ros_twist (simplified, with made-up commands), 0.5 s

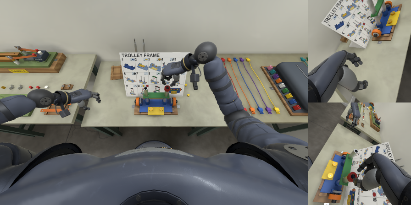R 451 -74 241, -1 2 -100, 26 97 1, 10, tips 15 29 124, 15 65 125, 7 43 75, -10 40 66, -21 39 60. L 380 350 143, 0 0 -100, -76 65 0, 50, tips 15 -14 125, 24 -79 125, 7 -80 125, -10 -40 66, -22 -39 60. Base. Head 0 63. Camera 114 0 691, 45 0 -89, 0 -100 0

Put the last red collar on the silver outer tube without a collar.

right_twist: {linear: {x: 0.043, y: -0.089, z: -0.001}, angular: {x: 0.09, y: 0.01, z: -0.15}}
right_gripper: {position: 0.030}
right_thumb: {thumb_x: 0.000, thumb_y: -0.029, thumb_z: 0.000}
right_index: {index_x: 0.000, index_y: 0.029, index_z: 0.000}
right_middle: {middle_x: 0.000, middle_y: 0.000, middle_z: 0.000}
right_ring: {ring_x: 0.000, ring_y: 0.000, ring_z: 0.000}
right_little: {little_x: 0.000, little_y: 0.000, little_z: 0.000}
left_twist: {linear: {x: 0.000, y: 0.000, z: 0.000}, angular: {x: 0.00, y: 0.00, z: 0.00}}
left_gripper: {position: 0.050}
left_thumb: {thumb_x: 0.000, thumb_y: 0.000, thumb_z: 0.000}
left_index: {index_x: 0.000, index_y: 0.000, index_z: 0.000}
left_middle: {middle_x: 0.000, middle_y: 0.000, middle_z: 0.000}
left_ring: {ring_x: 0.000, ring_y: 0.000, ring_z: 0.000}
left_little: {little_x: 0.000, little_y: 0.000, little_z: 0.000}
cmd_vel: {linear: {x: 0.000, y: 0.000}, angular: {z: 0.000}}
head: {pan: 0.00, tilt: 0.00}
